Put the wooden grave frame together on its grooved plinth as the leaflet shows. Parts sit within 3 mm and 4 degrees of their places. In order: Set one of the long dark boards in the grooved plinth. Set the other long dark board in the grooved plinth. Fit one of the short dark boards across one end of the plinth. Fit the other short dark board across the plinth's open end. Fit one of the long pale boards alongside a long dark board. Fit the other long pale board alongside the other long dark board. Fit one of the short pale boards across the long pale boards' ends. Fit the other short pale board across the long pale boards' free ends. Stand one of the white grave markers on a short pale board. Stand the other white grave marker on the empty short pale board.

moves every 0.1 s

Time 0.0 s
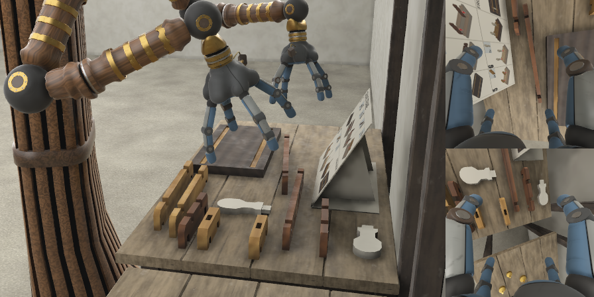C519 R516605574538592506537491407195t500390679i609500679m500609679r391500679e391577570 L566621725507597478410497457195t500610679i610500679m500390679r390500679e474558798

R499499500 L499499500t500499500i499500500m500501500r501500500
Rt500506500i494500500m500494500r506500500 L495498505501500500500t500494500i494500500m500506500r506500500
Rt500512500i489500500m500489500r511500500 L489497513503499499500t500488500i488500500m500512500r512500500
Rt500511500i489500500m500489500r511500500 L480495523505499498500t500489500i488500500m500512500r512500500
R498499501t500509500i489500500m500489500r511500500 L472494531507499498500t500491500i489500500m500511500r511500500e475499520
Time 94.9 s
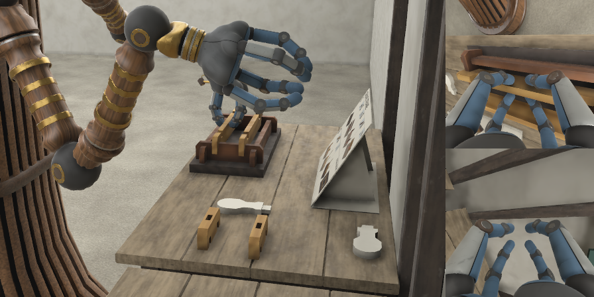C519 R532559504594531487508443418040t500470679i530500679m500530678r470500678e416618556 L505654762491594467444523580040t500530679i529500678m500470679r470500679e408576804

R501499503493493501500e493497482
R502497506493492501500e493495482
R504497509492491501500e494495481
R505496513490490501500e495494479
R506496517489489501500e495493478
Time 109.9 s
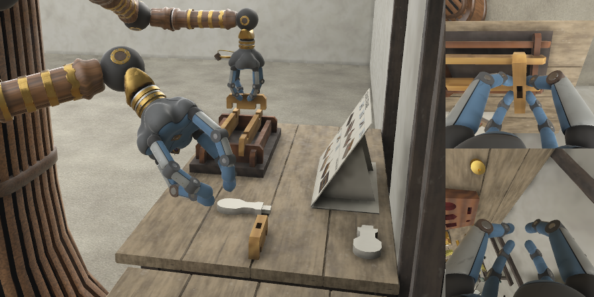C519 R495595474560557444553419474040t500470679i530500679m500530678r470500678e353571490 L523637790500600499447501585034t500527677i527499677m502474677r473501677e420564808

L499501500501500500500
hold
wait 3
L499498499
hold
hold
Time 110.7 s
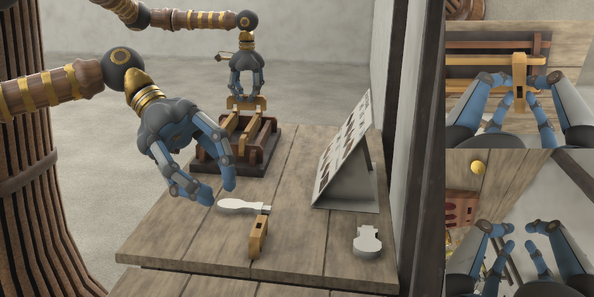C519 R495595473560557444553419474040t500470679i530500679m500530678r470500678e353571490 L523637790500600500447500585034t500527677i527499677m502474677r473501677e420564808

L498499499t501489494m487513493
Lt501489494
Lt501489494
Lt501489495
L498500499501500500500t501489495
L498502499501501501500t501489495
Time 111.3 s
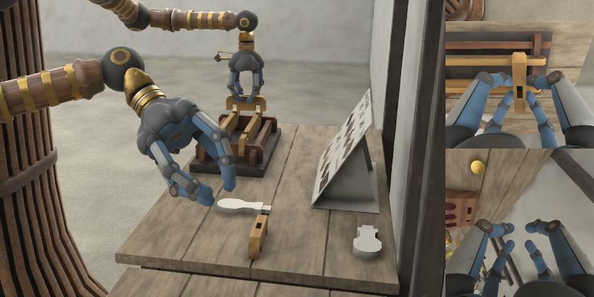C519 R495595473560557444553419474040t500470679i530500679m500530678r470500678e353571490 L522638789500600501447499585034t500527677i527499677m502474677r473501677e420564808

L498502499501501501500t501489494
L498503499t501489494
L498504499t501489494
L498504500t501489494
L499504500t501489494e502499500
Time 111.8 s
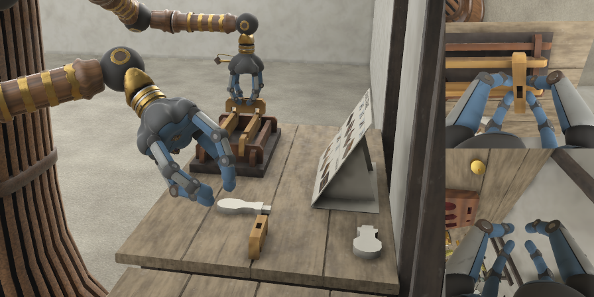C519 R495595473560557444553419474040t500470679i530500679m500530678r470500678e353571490 L522640789499600502448498585034t500527677i527499677m502474677r473501677e420565808

L499505500t501489494
L499504500t501489494
L499504500t502489495m488514493
L499504500t502489495
L499504499t502489494
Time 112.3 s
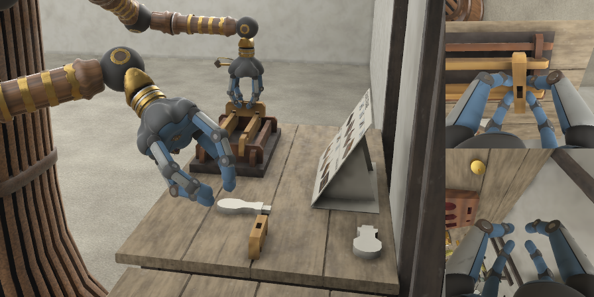C519 R495595473560557444553419474040t500470679i530500679m500530678r470500678e353571490 L522643789499600502448498585034t500527677i527499677m502474677r473501677e420566807

L499504499t502489494
L499504500t502489494
L499504500t502489494
L499505499t502489494
L499505499t502489494
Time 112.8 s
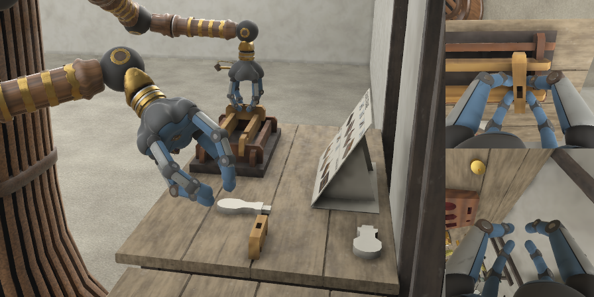C519 R495595473560557444553419474040t500470679i530500679m500530678r470500678e353571490 L522647789499600502448498585034t500527677i527499677m502474677r473501677e420568806

L498504500t502489494
L498504500t502489494
L499504500t502489494
L499505500t502489494
L499505500t502489494
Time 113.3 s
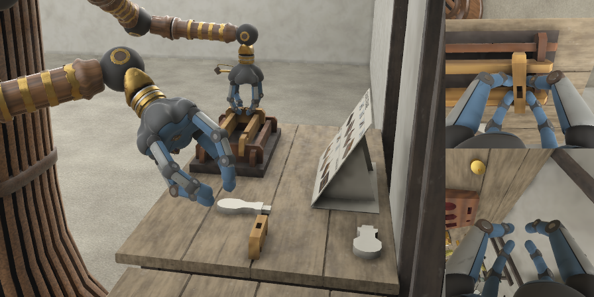C519 R495595473560557444553419474040t500470679i530500679m500530678r470500678e353571490 L522650789499600502448498585034t500527677i527499677m502474677r473501677e420569806

L499504500t502489494
L499503499t502489494
L499504499t502489494
L499503500t502489494
L499499500t502489495
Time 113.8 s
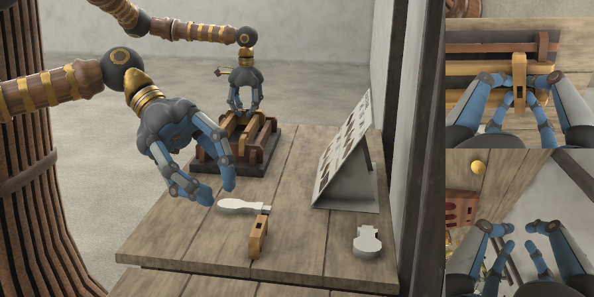C519 R495595473560557444553419473040t500470679i530500679m500530678r470500678e353571490 L522651789499600502448498585034t500527677i527499677m502474677r473501677e420570805

Lt502489495
Lt502489494
Lt502489494
Lt502489494
Lt502489494
Lt501491496i488506494m493512494r512494494
Lt501497498i495504498m496504498r504496498
L499498500t500501500i501500500m500499500r499500500
Lt500501500
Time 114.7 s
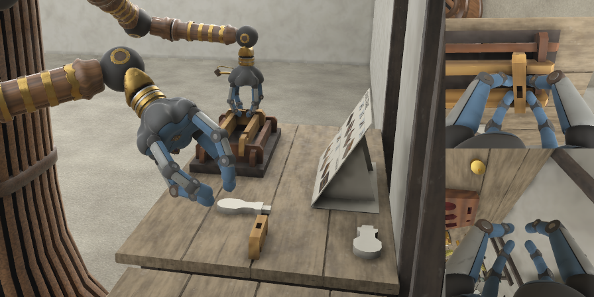C519 R495595473560557444553419474040t500470679i530500679m500530678r470500678e353571490 L522651789499600502448498585036t500528677i528498677m502473677r473502677e420570805

Lt500502500i502501500m499498500r498499500
Lt500502500i502501500m499498500r498499500
Lt500502500i502501500m499497500r497499500
L499498500i502501500m499498500
L498491501501500500500
L497482505502500499500
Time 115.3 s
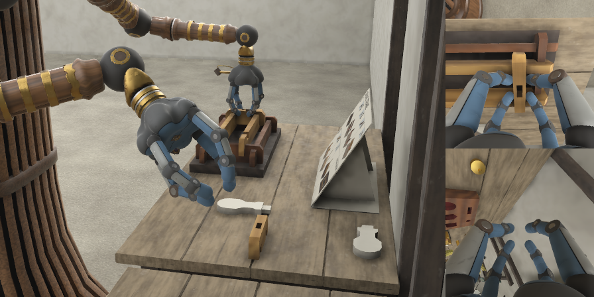C519 R495595473560557444553419474040t500470679i530500679m500530678r470500678e353571490 L522650789499600502448497585043t500531677i532498677m502469677r469502677e420569806

L493476517507500496500
L488474529511500493500t500499500i499500500
L485475538514500492500t500500499i498502499m499501499r499500500
L483479538515501491500t500502501i501501501m499498501r497499501
L486486529512501493500t500504501i503501501m499497501e474489506
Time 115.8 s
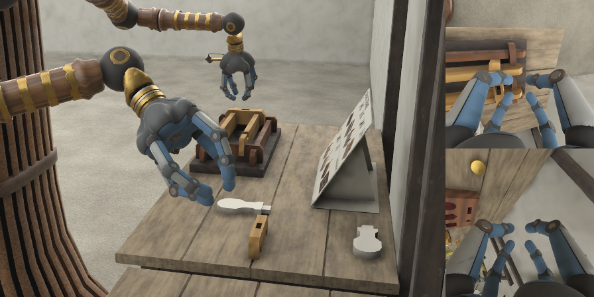C519 R495595473560557444553419474040t500470679i530500679m500530678r470500678e352571490 L518638804510597520447488584043t500531677i532499677m502468677r468501677e406563811

L491493517507500496500t500504502m499497501r497499501e487483507
L494495513505500497500e496461513
L493496512505500498500i502501501m499498501e499450515
L491495513505500498500r499500501e499456511
L491495512504500497500e497461508
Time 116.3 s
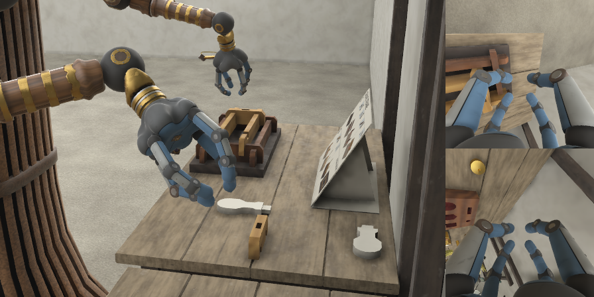C519 R496595473560558444553419474040t500470679i530500679m500530678r470500678e353571490 L513634815518592534446481582051t500535679i535500679m500465679r465500678e402544817

L489494516506500496500e497457507
L485494524509500495500e500450505
L482494529510500494500e499447504
L479494534512501492500e496450501
L476496539514501492500e496459499
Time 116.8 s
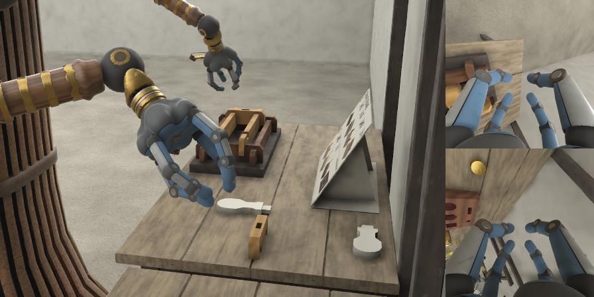C519 R495596473560558444553419473040t500470679i530500679m500530678r470500678e353571491 L507632828527584547444474579051t500535679i536500679m500464679r465500679e400518819

L475496542515500491500e498470498
L475501542515500491500e499484498
L477502542515500491500e499495499
L479503539514500492500e497504501
L484503531511500494500e499508501
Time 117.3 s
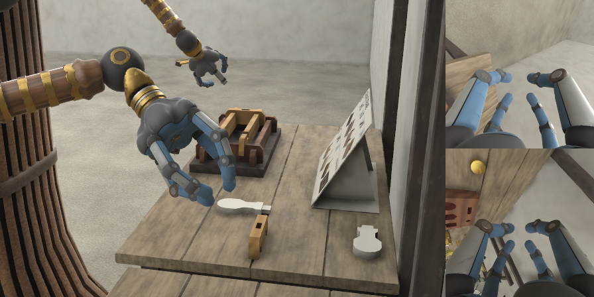C519 R495595473560557444553419474040t500470679i530500679m500530678r470500678e353571490 L494631854541560568439463570051t500535679i536500679m500464679r465500679e398509818

L489503521508500496500e499507501
L493502510505500498500e501507500
Le502502500
hold
hold
